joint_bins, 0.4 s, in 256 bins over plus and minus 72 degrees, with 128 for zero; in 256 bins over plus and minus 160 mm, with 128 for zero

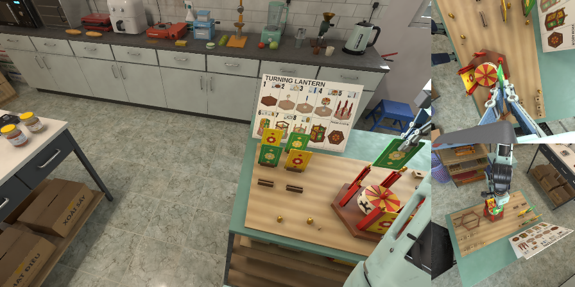R joints 27 37 -2 69 1 75 -119, 549 -272 286, -1 0 -100, 100 2 -1, 3. Torso joints 401. Base. Camera -1 155 720, 68 17 -71, 25 -97 0

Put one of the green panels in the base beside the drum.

128 129 128 130 128 126 128 0 128 128 128 128
